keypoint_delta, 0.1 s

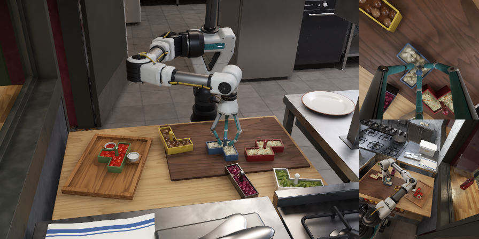R 189 845 1240, 0 100 0, 92 0 38, 30, tips 0 -22 199, 19 11 199, -18 11 199. Base. Camera 1683, 0 51 86, 100 0 0

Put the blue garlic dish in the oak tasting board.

R500500500505500502496500498t500503500i498498500m500500500 B500500500
